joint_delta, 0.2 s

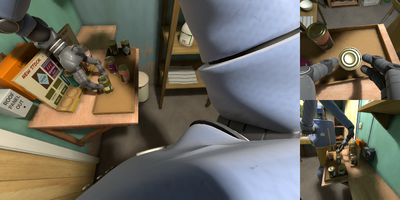R joints 130 -6 -128 105 -71 53 33, 566 23 84, -32 -46 -83, -83 56 0, 54, tips 0 -39 176, 15 38 178, -15 37 178. Torso joints 548. Base. Camera 119 -31 500, 49 -23 -84, -42 -91 0

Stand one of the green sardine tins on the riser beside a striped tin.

R500500500500500500500490t500505501i500495500m500494500 B500500500
